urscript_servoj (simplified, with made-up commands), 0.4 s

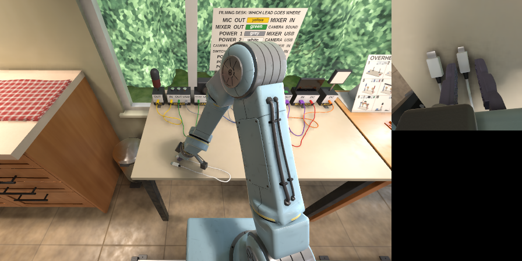R joints -14 38 17 131 -45 -12 7, 426 254 819, 16 41 -90, 94 -34 1, 23. Torso joints 484. Base. Head 0 49. Camera 18 185 1469, 66 0 -75, 0 -100 0
servoj([-0.2441, 0.6553, 0.2915, 2.2913, -0.7874, -0.2106, 0.1281])
rq_move(172)
set_torso([0.484])
set_base([0.000, 0.000, 0.0000])
set_head([0.0013, 0.8516])

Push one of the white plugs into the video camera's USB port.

servoj([-0.2524, 0.6615, 0.2787, 2.2912, -0.7784, -0.2226, 0.1229])
rq_move(255)
set_head([-0.0006, 0.8513])
